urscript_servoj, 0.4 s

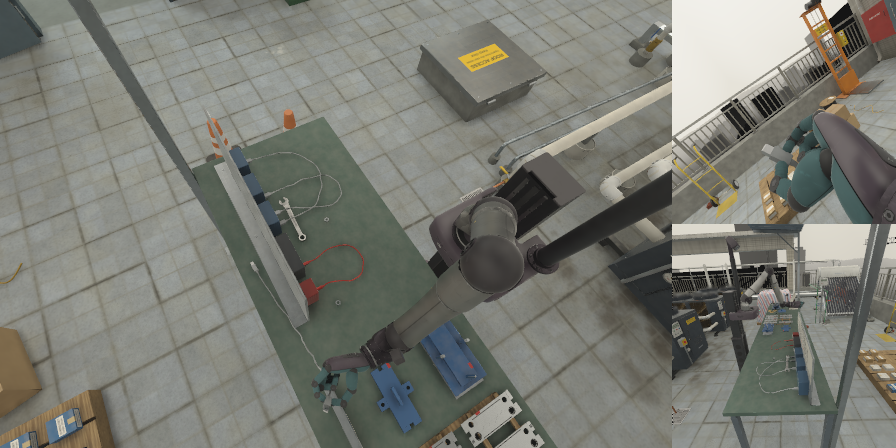R joints -23 48 -4 112 21 -67 68, 653 166 352, 78 58 -23, 62 -76 20, 4, tips 19 33 106, 18 59 108, 7 45 62, -10 43 56, -22 42 51. Torso joints 892. Base. Camera 648 122 1227, -25 -35 -90, -87 50 5
servoj([-0.4030, 0.8364, -0.0753, 1.9543, 0.3717, -1.1618, 1.1940])
rq_move(244)
set_thumb([0.019, 0.033, 0.106])
set_index([0.018, 0.059, 0.108])
set_middle([0.007, 0.045, 0.062])
set_ring([-0.010, 0.043, 0.056])
set_little([-0.022, 0.042, 0.051])
set_torso([0.892])
set_base([0.000, 0.000, 0.0000])

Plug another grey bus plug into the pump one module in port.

servoj([-0.4679, 0.7545, 0.0242, 1.9067, 0.8344, -1.2295, 1.1222])
rq_move(255)
set_thumb([0.020, 0.042, 0.102])
set_index([0.020, 0.050, 0.104])
set_middle([0.007, 0.046, 0.062])
set_ring([-0.011, 0.042, 0.056])
set_little([-0.021, 0.042, 0.051])
